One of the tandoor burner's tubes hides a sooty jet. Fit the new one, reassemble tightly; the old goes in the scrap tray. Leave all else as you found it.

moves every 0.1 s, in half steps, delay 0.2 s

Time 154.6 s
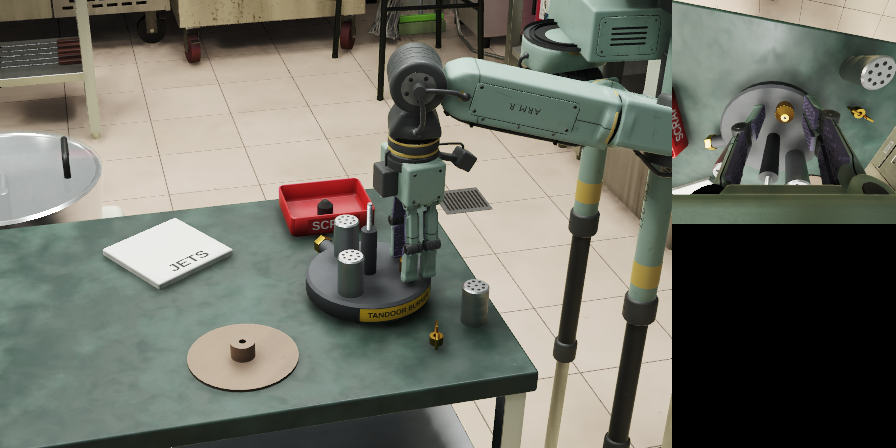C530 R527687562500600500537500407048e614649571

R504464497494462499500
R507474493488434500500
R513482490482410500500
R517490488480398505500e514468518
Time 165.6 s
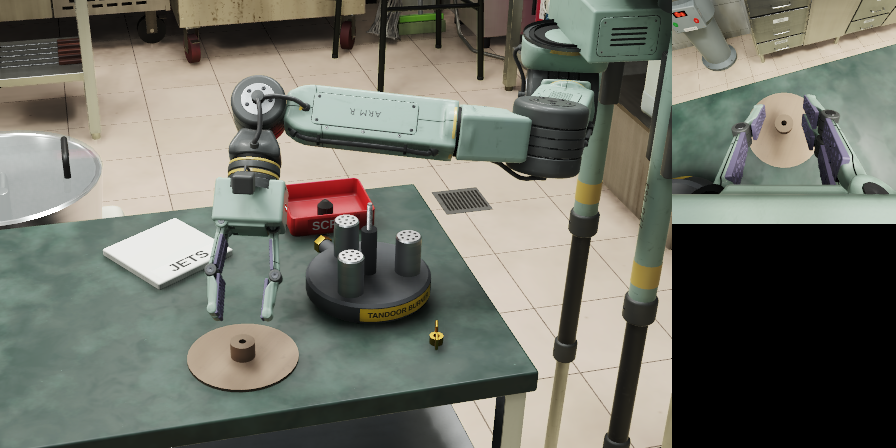C530 R476683526493569428400500509048e570649571

R500556498
R500540500
R500520502
hold
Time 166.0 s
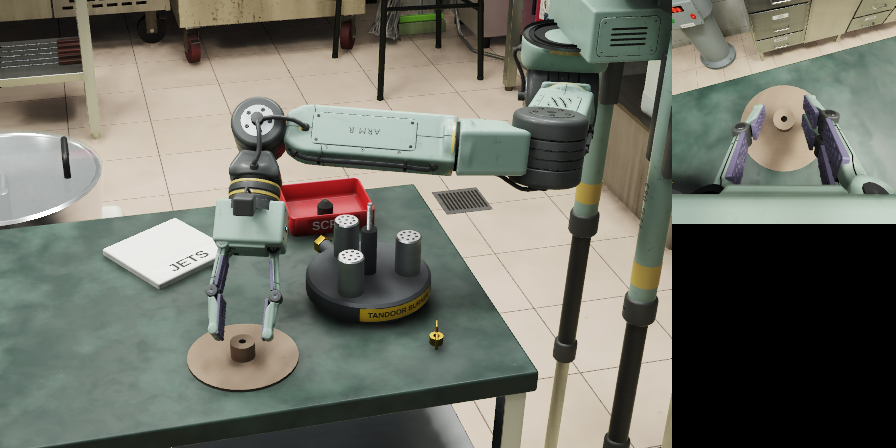C530 R475691525493569428400500509048e570653570

hold
R500502500502500500460
R500502500502500500460
R500502500500500500460
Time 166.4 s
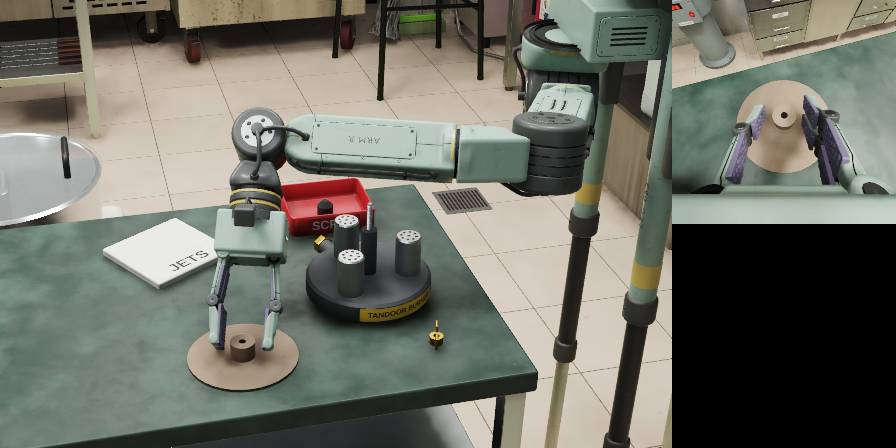C530 R476693526493569428400500509048e570654570

R500502500500500498460
R502502500500500498462
hold
hold
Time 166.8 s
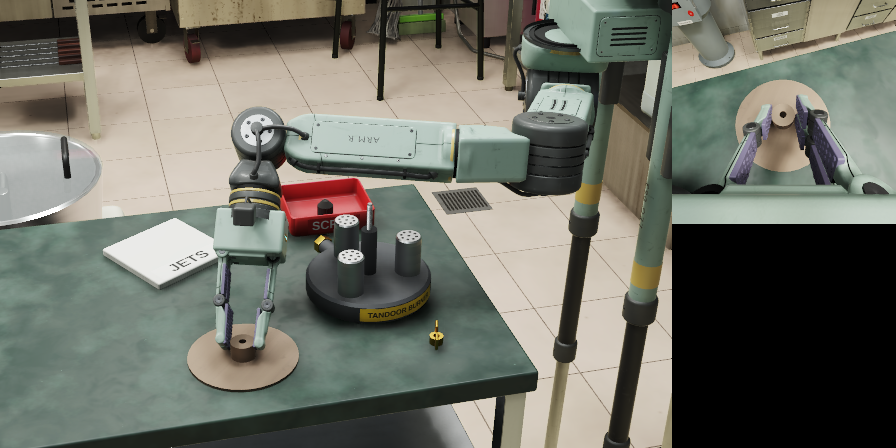C530 R475693526493569428400500509027e570654570

hold
hold
hold
hold
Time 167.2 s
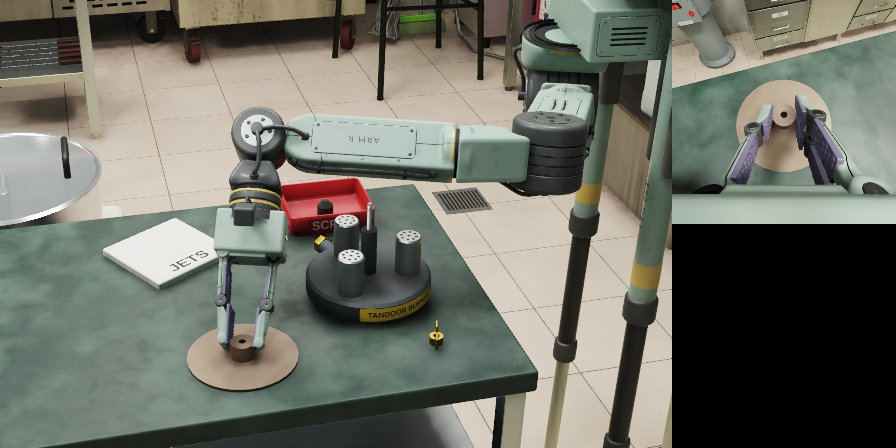C530 R475693526493569428400500509027e570654570

hold
R500482500
R503460504
R511434519
R523422539
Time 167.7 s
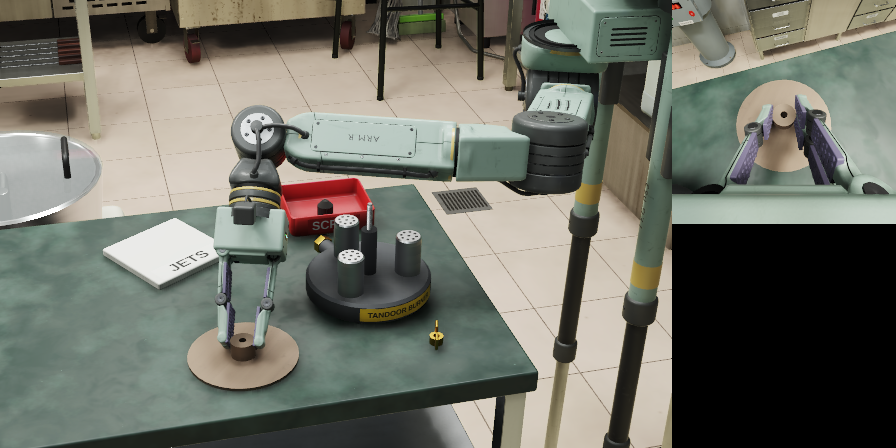C530 R475691526494570428400500509027e570654570

R532420558
R537424566
R537426570
R539424569
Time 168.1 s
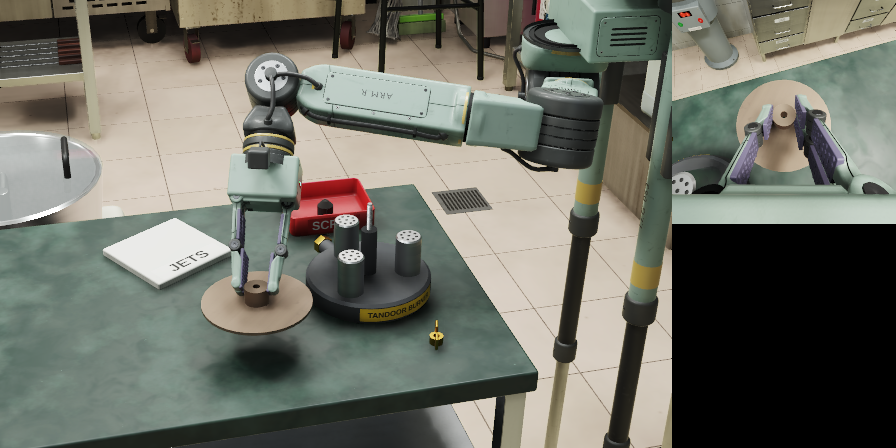C530 R481676535493569428400500510027e574646571

R540424571
R537428570
R532438558
R526450547e505488505
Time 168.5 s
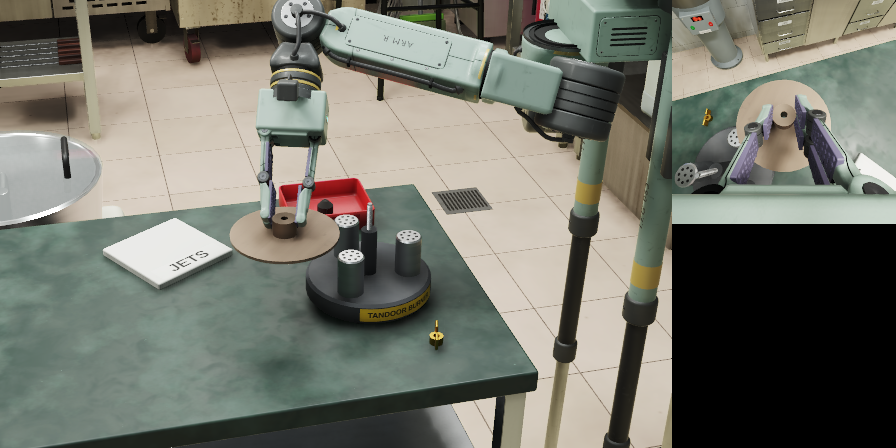C530 R489661549493569428400500510027e579637573

R516470526e498504498
Re498504498
hold
hold
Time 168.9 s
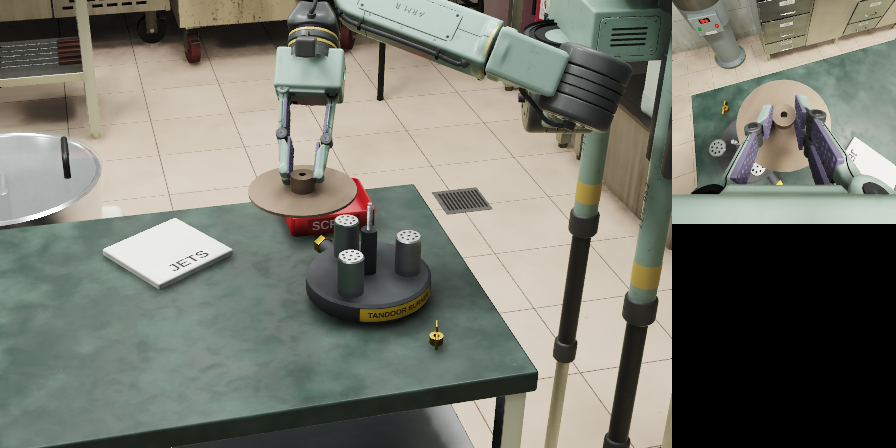C530 R493653557493569428400500509027e581634574

R529498508
R561498516
R581498522
R581502522
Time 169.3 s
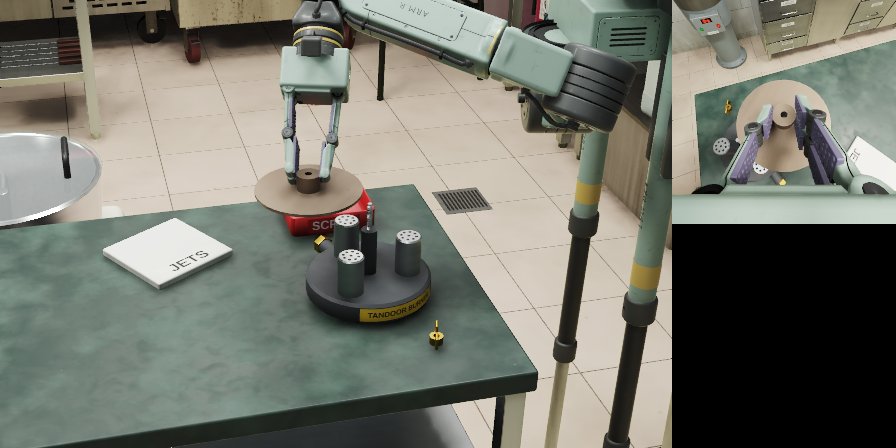C530 R497653558494569428400500509027e582634574

R567518517e563504500
R544530510e547502502
R523536505e531496504
R508534503e516500502
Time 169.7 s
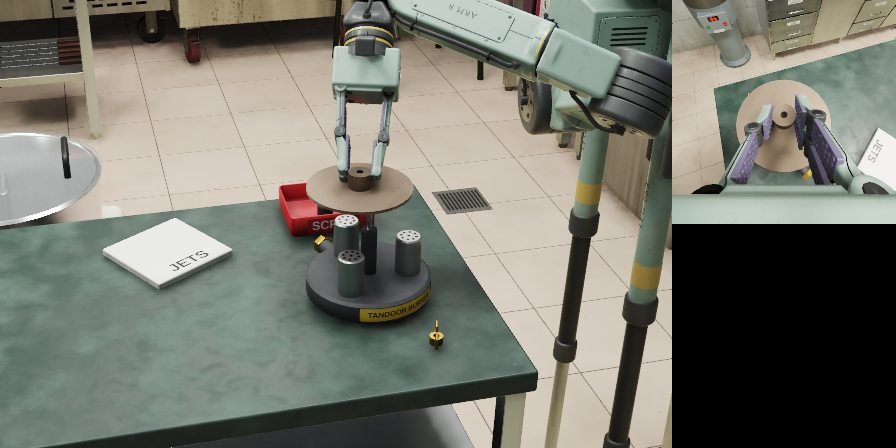C530 R512655562493569428400500509027e596635573

R502540502e508508497
R500546502e503516494
R500542500e505510495
R500530500e506498501
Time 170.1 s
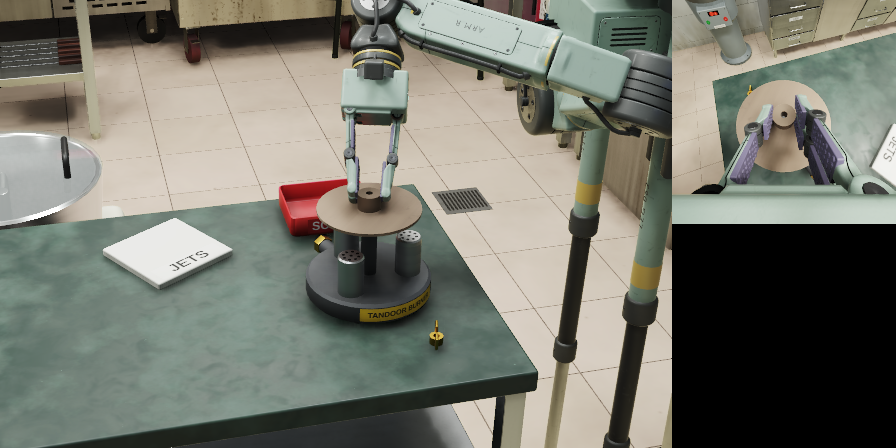C530 R514664562494569428400500509027e601636573

R500514500e504492503
hold
hold
R498502500500500500521
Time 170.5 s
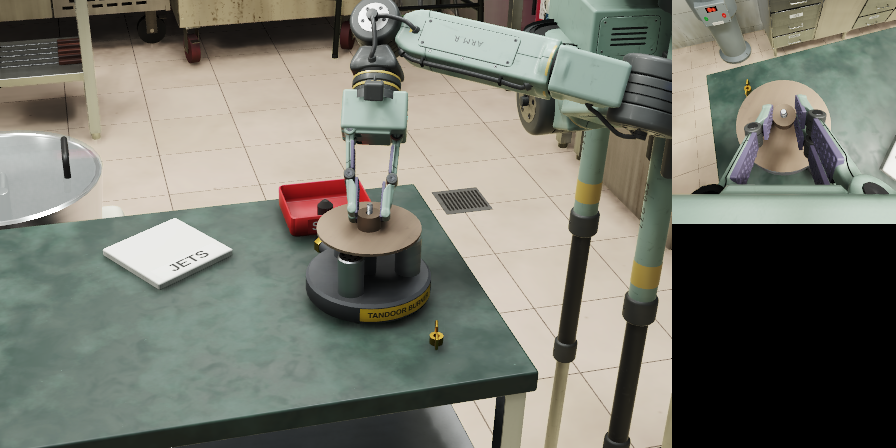C530 R514669562494569428400500509027e602637573

hold
hold
hold
R500500500
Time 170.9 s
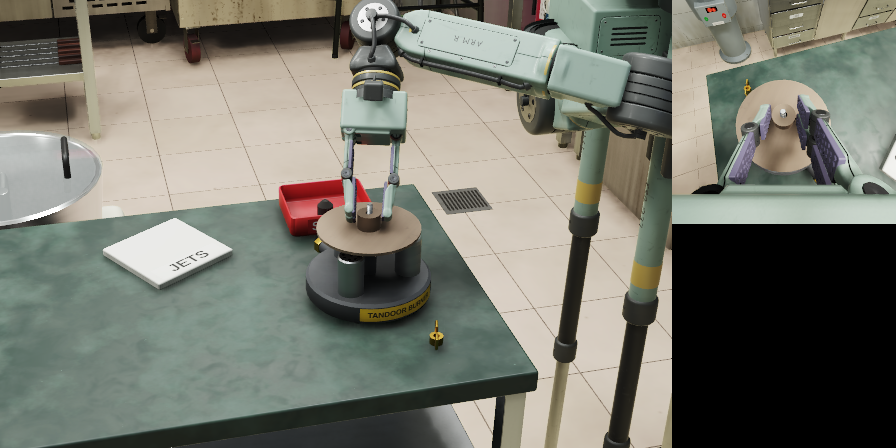C530 R514669562494569428400500509037e601636573

hold
hold
hold
R500482500
R502462498502500500500e500496502
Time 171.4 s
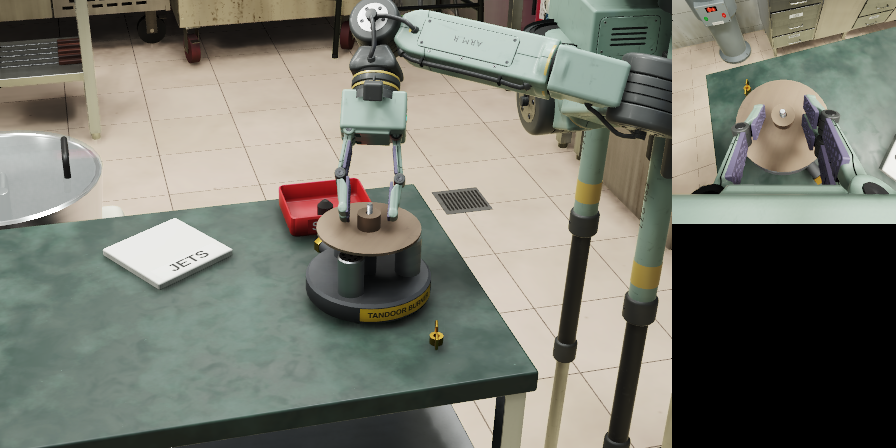C530 R514669562494569428400500509048e601636573

R510450487508498501500e513490506
R519454473516498502500
R532476453527494503500
R540504438535494504500e547518502
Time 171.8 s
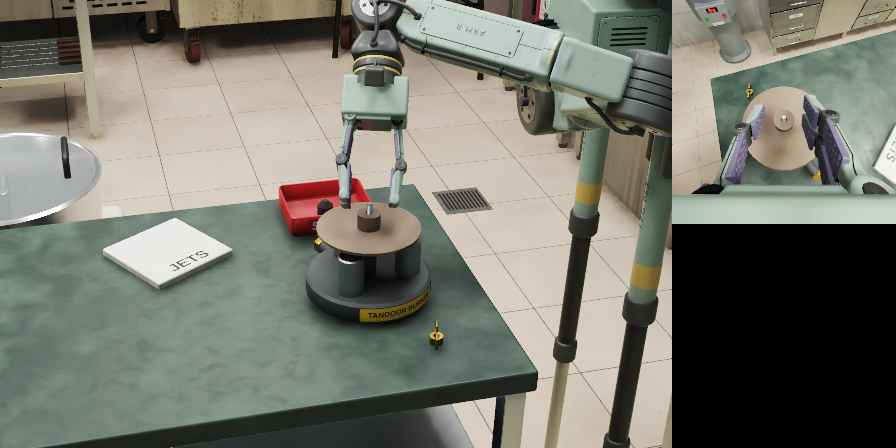C530 R514663561494571430400500509048e602635574

R544522434537492503500e547512506
R543524440534492502500e534516502
R537528447534492502500e519526493
R534534449536492501500e514518496
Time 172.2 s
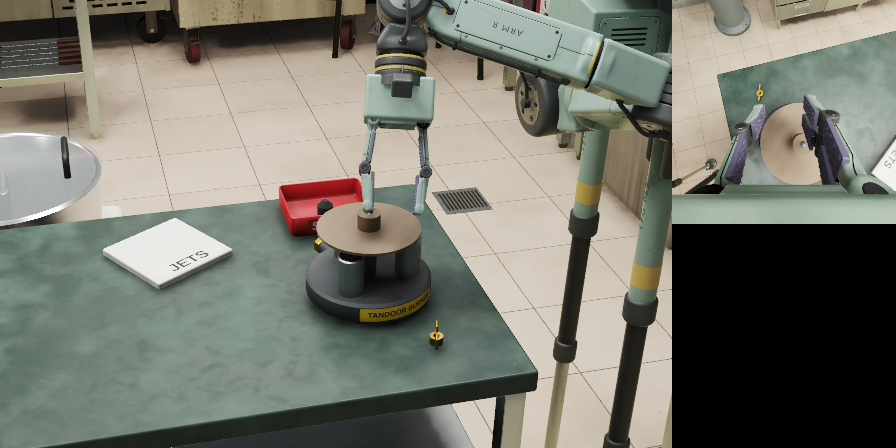C530 R522662550495585447400497504048e611637575

R534540451536490499500e510506501
R532546455534490500500e503516496
R527562462534490500500e499526490
R519574473534492498500e493520491
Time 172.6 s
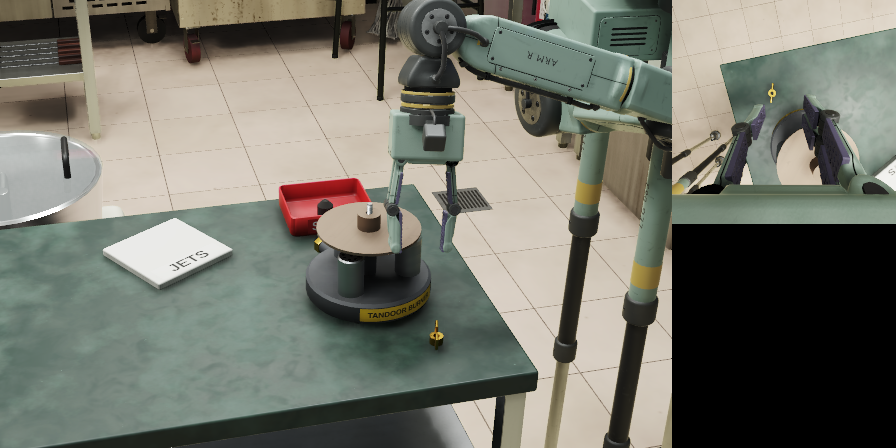C530 R529669539497596471400496497048e614641574

R512572484528492498500e493520491
R505560493520494499500
R502538498
R500514500504500499500
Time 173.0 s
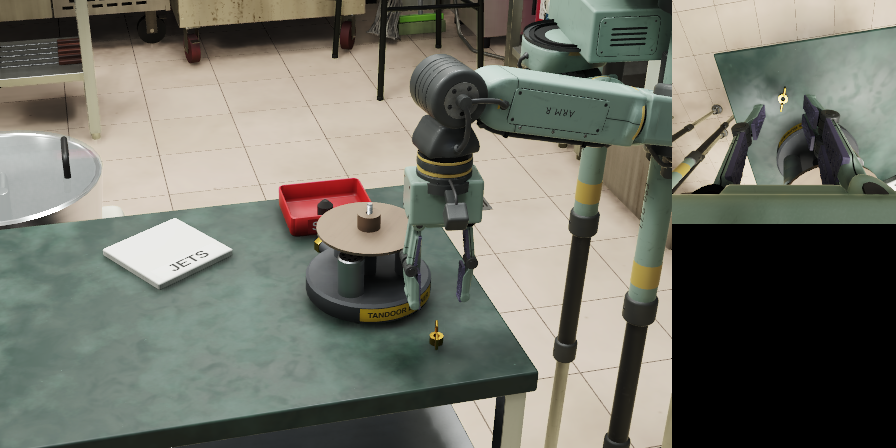C530 R534683533500600495401499489048e613646572

hold
hold
R500522500
R500542500
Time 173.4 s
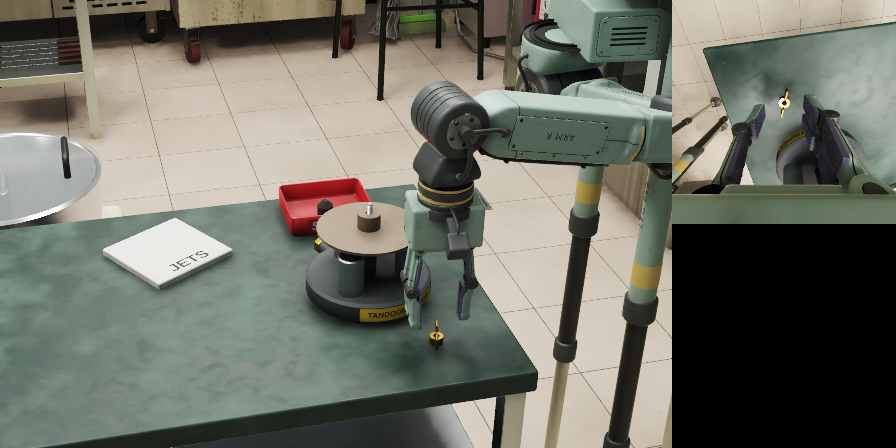C530 R534688532500600500401500488048e613649571

R500546500
R500536500
R500518502
R500506502
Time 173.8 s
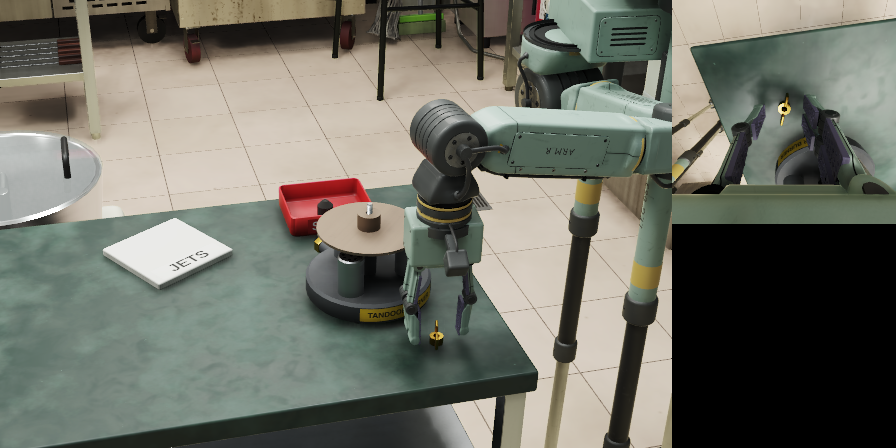C530 R534694532500600500401500488048e614652571

R500500500
hold
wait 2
R500500500500500500460
R500500500500500500460
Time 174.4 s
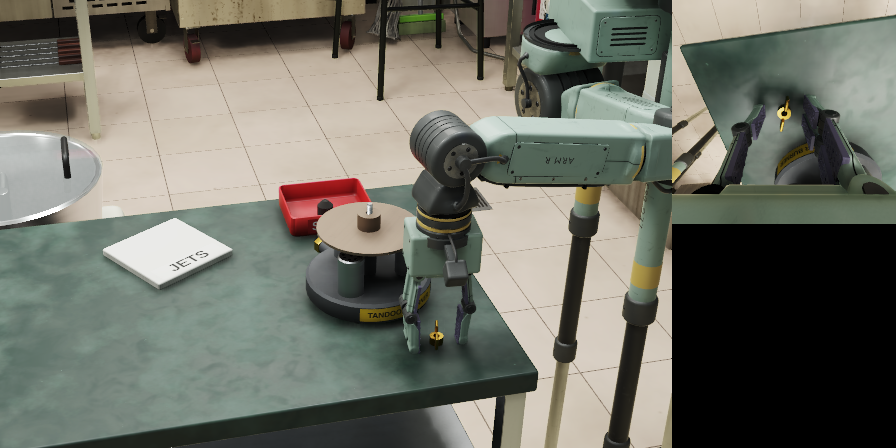C530 R534696532500600500401500488048e614653570

R500500500500500500460
R500500500500500500460
R500502500500500500466
hold
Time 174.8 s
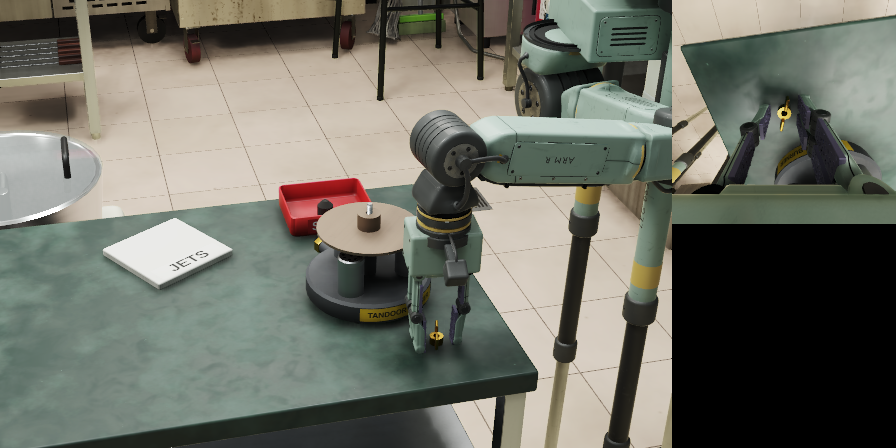C530 R534696532500600500401500488030e614653570

R500500500
hold
hold
hold
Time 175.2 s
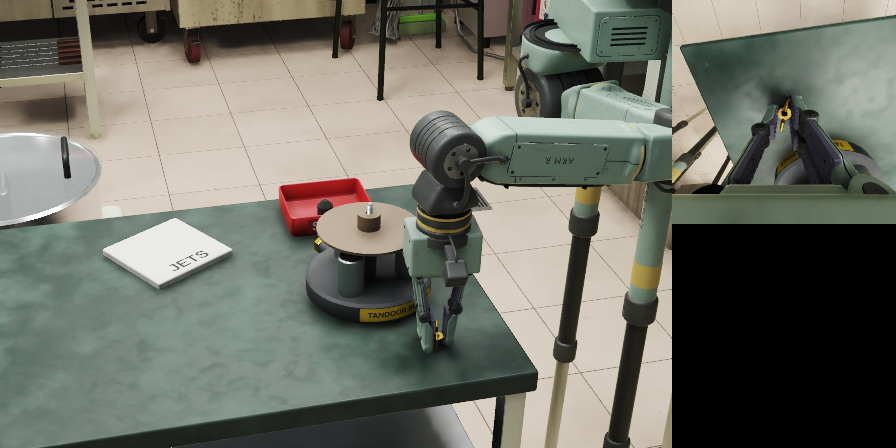C530 R534697532500600500401500488015e614653570

hold
hold
R500480500500498500500
R500460500500492500500
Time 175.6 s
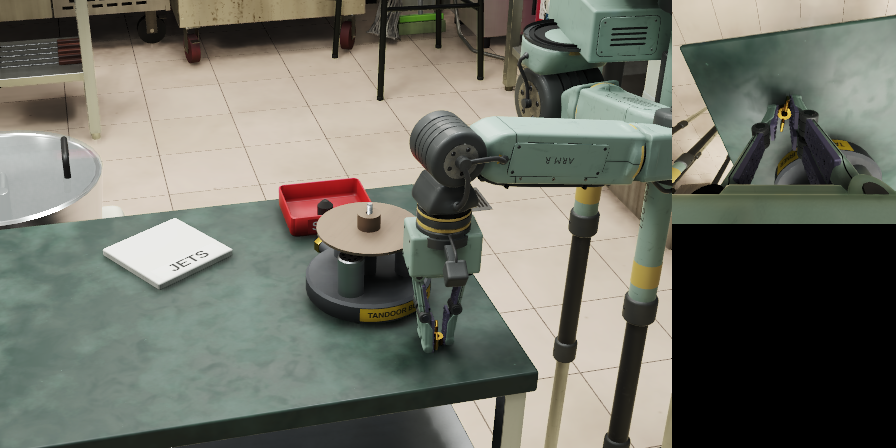C530 R534697532500600500401500488014e614653570

R498436502500478500500
R495422505500462500500
R488412516500446500500
R481410527500434500500
